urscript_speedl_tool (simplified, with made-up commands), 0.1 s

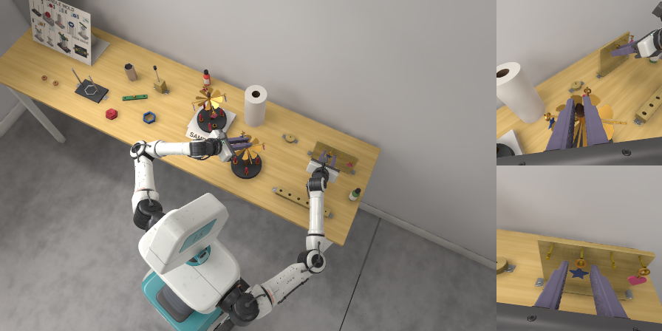R 396 1531 741, 37 54 76, 90 1 -44, 39. L 23 1410 742, 72 56 40, 48 1 -88, 16. Base. Camera 1642, 2 91 41, 100 -2 0

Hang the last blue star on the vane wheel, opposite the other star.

right: speedl(in_tool([0.002, 0.000, 0.003, 0.00, 0.00, 0.00]), a=5)
right: rq_move(177)
left: speedl(in_tool([-0.002, 0.000, -0.002, 0.48, 0.02, -0.32]), a=5)
left: rq_move(238)
set_base([0.000, 0.000, 0.00])
